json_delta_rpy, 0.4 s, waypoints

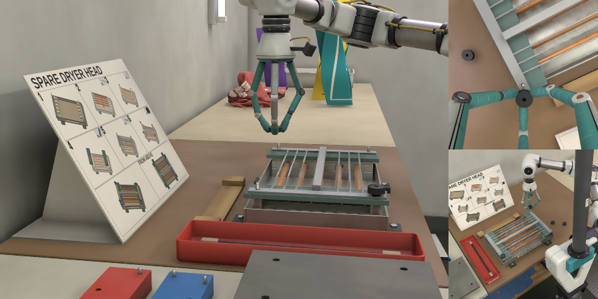R 554 -117 97, -1 0 -100, 81 59 0, 21, tips 0 -16 199, 15 9 199, -14 9 199. Camera 368 1149 325, 22 -95 -21, -97 -23 0

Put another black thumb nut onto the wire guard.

{"arm": {"position": {"x": -2.0, "y": 0.0, "z": -3.0}, "rotation": {"roll": -0.3, "pitch": -0.2, "yaw": 0.3}, "grip": 0.04, "thumb": {"thumb_x": 0.0, "thumb_y": 12.2, "thumb_z": -3.9}, "index": {"index_x": -17.4, "index_y": -10.6, "index_z": -7.0}, "middle": {"middle_x": 16.8, "middle_y": -8.4, "middle_z": -6.0}}}
